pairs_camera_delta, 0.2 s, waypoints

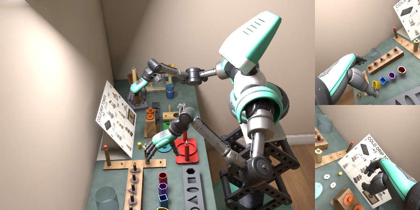R -100 -13 1828, 4 83 55, -94 22 -27, 26, tips 15 26 124, 24 67 125, 6 67 125, -10 40 66, -21 39 59. L 22 201 1375, 8 84 54, 100 -6 -4, 96, tips 15 12 123, 21 -106 124, 4 -106 125, -12 -107 122, -28 -104 102. Base. Camera 1226, -8 -84 -54

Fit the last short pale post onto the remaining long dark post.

R: position x=+23 y=+113 z=-88 rotation rx=-0.4 ry=-2.2 rz=-2.0 grip=+1 thumb thumb_x=+0 thumb_y=+0 thumb_z=+0 index index_x=+0 index_y=+0 index_z=+0 middle middle_x=+0 middle_y=+0 middle_z=+0 ring ring_x=+0 ring_y=+0 ring_z=+0 little little_x=+0 little_y=+0 little_z=+0 | L: position x=+1 y=+0 z=-1 rotation rx=+0.1 ry=-0.1 rz=+0.1 | base forward=+0 left=+0 turn_left=+0.0
